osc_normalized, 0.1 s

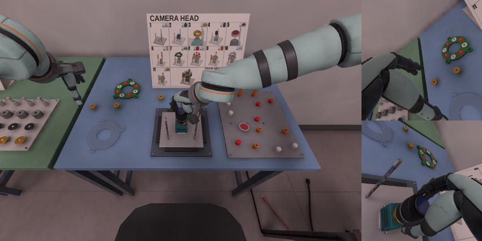R 445 -5 105, 0 0 -100, 70 71 0, 51, tips 13 8 104, 20 71 105, 6 71 105. L 447 285 206, 0 0 -100, -94 -34 0, 81, tips 13 10 103, 18 -89 104, 3 -90 105. Base. Head 0 48. Camera 132 0 508, 58 0 -82, 0 -100 0

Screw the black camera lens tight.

[0.000, 0.000, 0.000, 0.000, 0.000, 0.000, -0.17, 0.001, 0.021, 0.000, 0.000, -0.019, 0.000, 0.000, -0.017, 0.000, 0.000, 0.000, 0.000, 0.000, 0.000, 0.000, -1.00, 0.000, 0.000, 0.000, 0.000, 0.000, 0.000, 0.000, 0.000, 0.000, 0.000, 0.000, 0.000, 0.000, 0.000]
